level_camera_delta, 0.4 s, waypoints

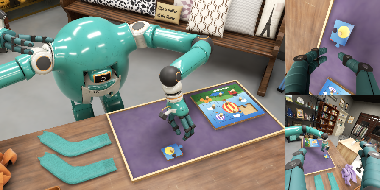R -322 434 753, 98 12 -13, -8 -36 -93, 126, tips 0 -75 146, 12 74 147, -12 74 147. L 136 790 699, 22 94 -26, -61 34 71, 26, tips 0 22 145, 12 -21 147, -12 -21 147. Base. Camera 873, -1 65 76, 100 2 0

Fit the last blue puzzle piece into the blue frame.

R500500500500500500500 L460520471525508520501t500500500i500499500m500500500 B500500500
